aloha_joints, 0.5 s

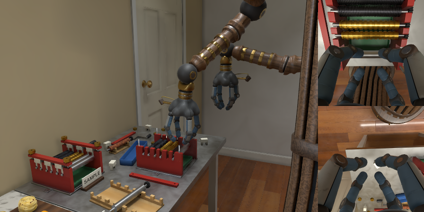R joints -58 -5 31 109 2 -105 -44, 464 -76 981, 0 -1 -100, 32 95 -1, 31, tips 0 -25 178, 26 0 179, 0 26 178, -26 0 179. L joints -57 67 145 111 -32 -53 76, 414 250 900, 10 4 -99, 96 -28 9, 52, tips 0 36 179, 36 0 179, 0 -36 179, -35 0 178. Torso joints 670. Base. Camera -462 944 1309, 81 -54 -23, -56 -83 -3
[-0.988, 1.165, 2.536, 1.942, -0.555, -0.931, 1.325, 0.27, 0.000, 0.036, 0.179, 0.036, 0.000, 0.179, 0.000, -0.036, 0.179, -0.035, 0.000, 0.178, -1.005, -0.094, 0.548, 1.910, 0.043, -1.829, -0.772, 0.16, 0.000, -0.025, 0.178, 0.026, 0.000, 0.179, 0.000, 0.026, 0.178, -0.026, 0.000, 0.179, 0.670, 0.000, 0.000, 0.000]

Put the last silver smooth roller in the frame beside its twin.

[-0.988, 1.165, 2.536, 1.941, -0.556, -0.931, 1.326, 0.92, 0.000, 0.105, 0.181, 0.135, 0.000, 0.166, 0.000, -0.105, 0.180, -0.140, 0.000, 0.163, -1.005, -0.094, 0.548, 1.910, 0.043, -1.829, -0.772, 0.16, 0.000, -0.026, 0.178, 0.027, 0.000, 0.179, 0.000, 0.025, 0.178, -0.026, 0.000, 0.179, 0.670, 0.000, 0.000, 0.000]
